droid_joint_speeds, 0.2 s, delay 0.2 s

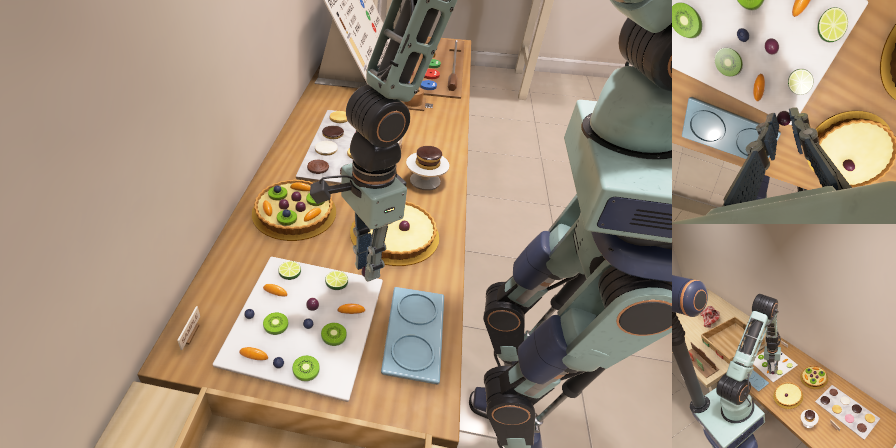R joints -16 42 11 117 -19 22 1, 412 180 72, 0 0 -100, 65 -76 0, 20. Torso joints 427. Base. Camera 336 775 678, 16 -74 -65, -97 -22 1

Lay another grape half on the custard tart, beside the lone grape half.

[0.36, -0.13, -0.12, 0.29, 0.13, -0.22, 0.03, 0.85, 0.000, 0.000, 0.000, 0.00]
